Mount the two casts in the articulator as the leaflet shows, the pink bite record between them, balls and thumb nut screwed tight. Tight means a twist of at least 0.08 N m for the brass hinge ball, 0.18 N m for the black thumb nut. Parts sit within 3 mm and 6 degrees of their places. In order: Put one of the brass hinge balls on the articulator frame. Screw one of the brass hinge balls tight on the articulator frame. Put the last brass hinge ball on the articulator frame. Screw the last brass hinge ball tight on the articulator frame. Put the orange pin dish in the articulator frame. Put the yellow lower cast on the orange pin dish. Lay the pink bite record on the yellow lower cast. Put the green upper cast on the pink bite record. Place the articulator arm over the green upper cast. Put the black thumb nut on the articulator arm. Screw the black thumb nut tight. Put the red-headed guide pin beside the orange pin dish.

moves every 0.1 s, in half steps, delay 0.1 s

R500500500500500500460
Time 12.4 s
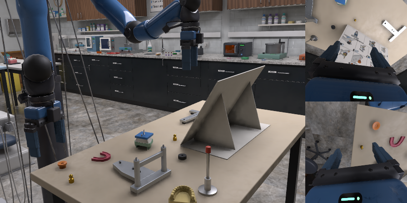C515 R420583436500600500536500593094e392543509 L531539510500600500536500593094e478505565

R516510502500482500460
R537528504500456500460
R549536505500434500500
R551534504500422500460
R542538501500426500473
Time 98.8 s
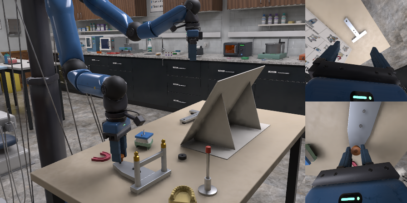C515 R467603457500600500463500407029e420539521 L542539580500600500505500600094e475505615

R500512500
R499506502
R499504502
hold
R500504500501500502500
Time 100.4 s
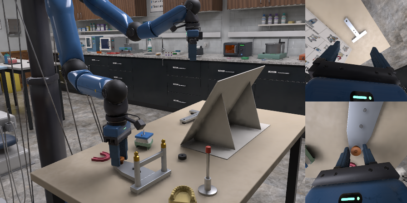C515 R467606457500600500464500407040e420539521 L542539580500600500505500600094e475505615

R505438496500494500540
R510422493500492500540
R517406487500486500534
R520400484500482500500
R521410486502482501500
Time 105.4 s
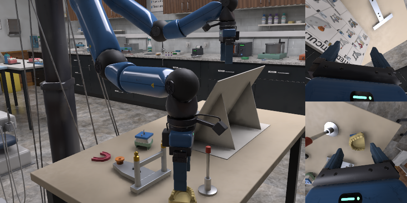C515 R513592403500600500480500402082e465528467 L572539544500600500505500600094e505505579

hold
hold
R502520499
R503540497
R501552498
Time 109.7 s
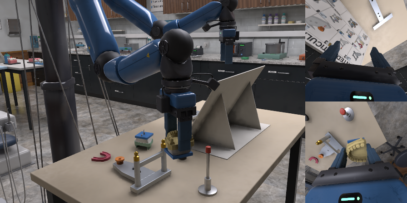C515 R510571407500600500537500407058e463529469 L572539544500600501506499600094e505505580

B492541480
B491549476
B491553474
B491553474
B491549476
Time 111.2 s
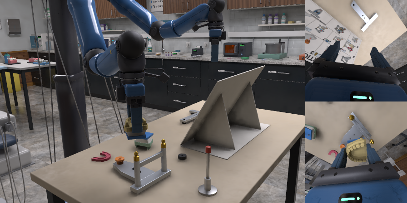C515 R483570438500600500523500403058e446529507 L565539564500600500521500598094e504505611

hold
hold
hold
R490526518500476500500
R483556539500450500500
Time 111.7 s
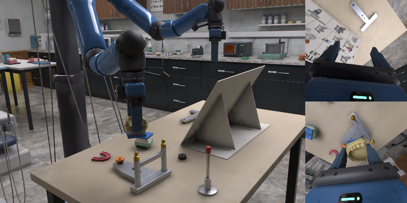C515 R482572440500600500530500405058e445531509 L565539565500600500521500598094e504505611

R483582539500438500500
R489596525500434500500
R498594505500448500500
R508576488500468500500
R507542486500486500500
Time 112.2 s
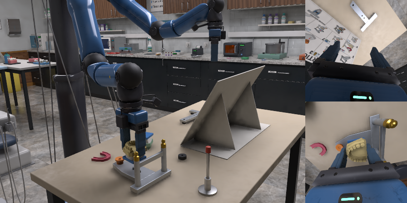C515 R480594445500600500571500429058e442534515 L565539566500600500521500598094e504505611

R504510494
hold
hold
hold
hold
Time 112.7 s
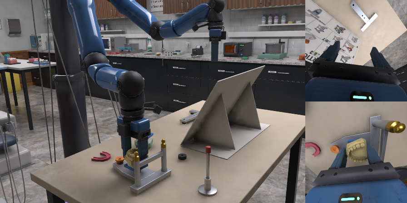C515 R481598444500600500573500432058e443533514 L565539565500600500521500598094e504505611

hold
R500500500
hold
hold
hold
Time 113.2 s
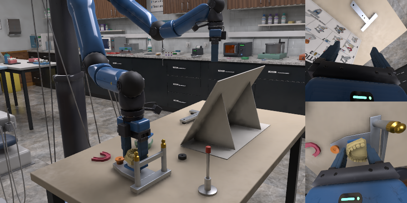C515 R481598444500600500573500432058e443533514 L565539565500600500521500598094e504505611

R499502503
R499506503
R501510502
R501510502
R500512500
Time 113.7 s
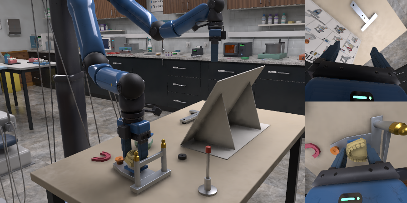C515 R481600444500600500573500432058e443534514 L565539565500600500521500598094e504505611

R498512501
R498506501
hold
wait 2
R499504503500500500514
R499504503500500500511
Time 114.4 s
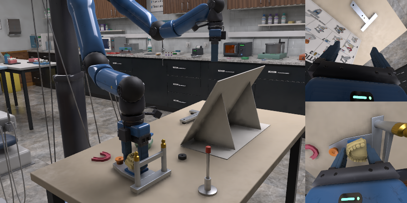C515 R481602444500600500573500432058e443533514 L565539565500600500521500598094e504505611

hold
hold
R500502500
hold
R500476500
R500440500
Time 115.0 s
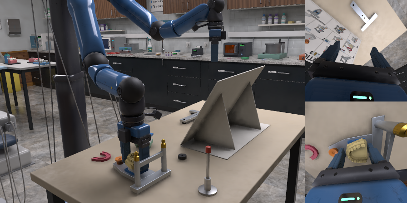C515 R481602445500600500573500432069e443533514 L565539565500600500521500598094e504505611

R493418508500506500516
R480412524500518500500
R460430547500538500500
R437462569500562500500
R419498579502580499500
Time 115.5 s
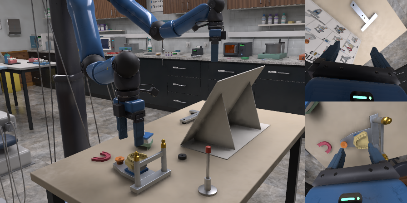C515 R477583450500600499562499422077e439537520 L565539565500600500521500598094e504505611

R412528578503586501500
R414550572501588502500
R419566568500588500500
R432570558500578500500
R449566547501564502500
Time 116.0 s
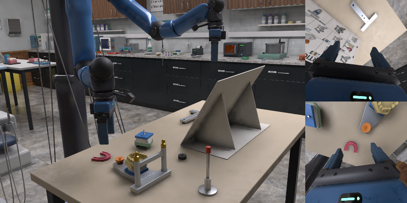C515 R455592470501600499487499401085e425543544 L565539565500600500521500598094e504505611

R468548530501542502500
R486522513500518500500
hold
hold
hold
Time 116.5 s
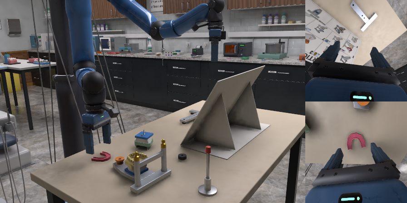C515 R447602477500600500455500411085e422543553 L565539565500600500521500598094e504505611

R500500500
R500510500
R502528499
R502532499
R502522499
R500514500
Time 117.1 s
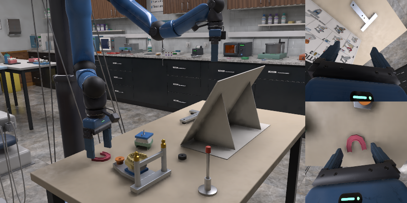C515 R447607477500600500455500411085e422543553 L565539565500600500521500598094e504505611

R500514500
R500512500500500500460
R500508500500500500460
R498504501500500500460
hold
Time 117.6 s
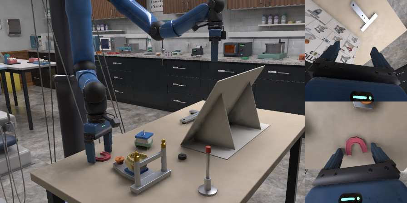C515 R448610477500600500455500411085e422543552 L565539565500600500521500598094e504505611

hold
R500498500500500500460
R500498500500500500490
R500498500500500500490
R500500500500500500490
hold
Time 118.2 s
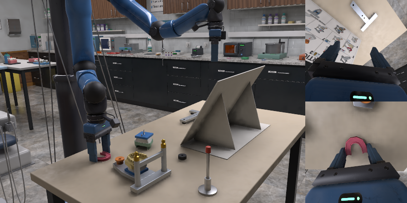C515 R447611477500600500455500411063e422543552 L565539565500600500521500598094e504505611

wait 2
R500488500
R502472499500496500500
R510454489500470500500
R521440475500444500500
R534438464500426500500
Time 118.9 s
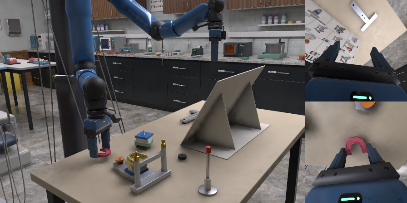C515 R448605476500600500464500407063e422543551 L565539565500600500521500598094e504505611

R543446459501416502500
R548456456501412502500
R548462456502412499500
R549468458502414499500
R549472458500414500500
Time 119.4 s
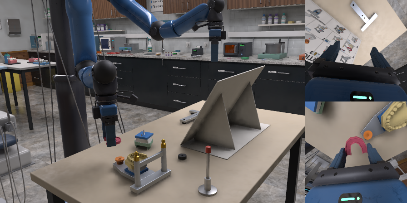C515 R460591465500600500540500409063e428542537 L565539565500600500521500598094e504505611

R549476458499412498500
R547480459499412498500
R546486461500414500500
R542490463500412500500
R539494465500412500500
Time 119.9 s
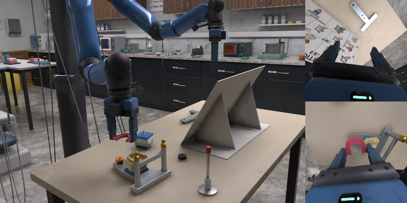C515 R473585453500600500595500469063e437538523 L565539565500600500521500598094e504505611

R537498465500412500500
R531504471500412500500
R524512476499414498500
R515528480499424498500
R505538487500438500500
